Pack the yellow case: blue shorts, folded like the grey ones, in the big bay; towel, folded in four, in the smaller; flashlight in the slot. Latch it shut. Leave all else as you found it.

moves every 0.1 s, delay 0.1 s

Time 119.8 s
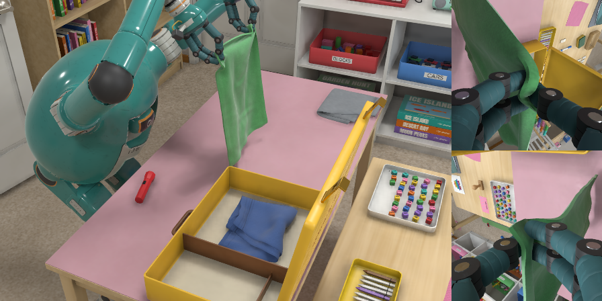C535 R495647560558581492425557534000t500495646i512506647m488507647e438634502 L516646606533576444574442466000t500507646i512496647m488497646e508647697

hold
hold
hold
R500500499
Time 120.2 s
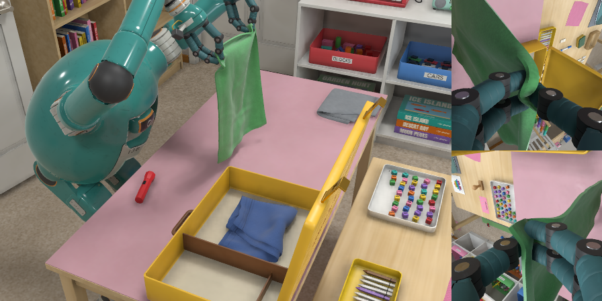C535 R495647560558581492425557534000t500495646i512506647m488507647e438634502 L516646606533576444574442466000t500507646i512496647m488497646e508647697

hold
hold
hold
hold
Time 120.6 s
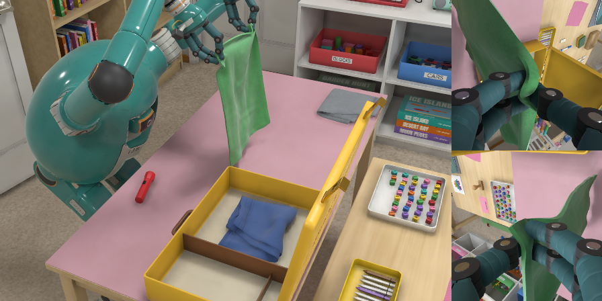C535 R495647560558581492425557534000t500495646i512506647m488507647e438634502 L516646606533576444574442466000t500507646i512496647m488497646e508647697

hold
hold
hold
hold
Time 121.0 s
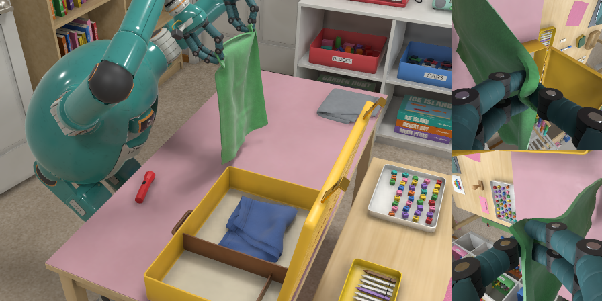C535 R495647560558581492425557534000t500495646i512506647m488507647e438634502 L516646606533576444574442466000t500507646i512496647m488497646e508647697

hold
hold
hold
hold
